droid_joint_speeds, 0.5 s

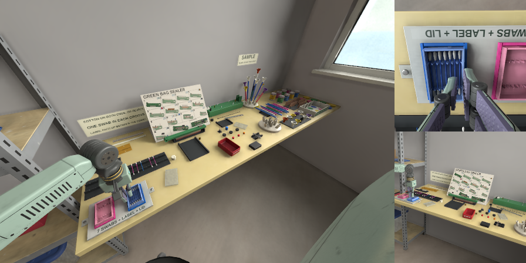R joints -74 98 84 128 83 87 126, 612 59 41, 7 0 -100, 1 100 0, 8. Torso joints 572. Base. Camera 231 -44 557, 69 -41 -59, -51 -86 0

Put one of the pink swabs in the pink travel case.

[0.06, 0.02, -0.03, -0.12, 0.00, 0.00, 0.05, 0.93, 0.000, 0.000, 0.000, 0.000]
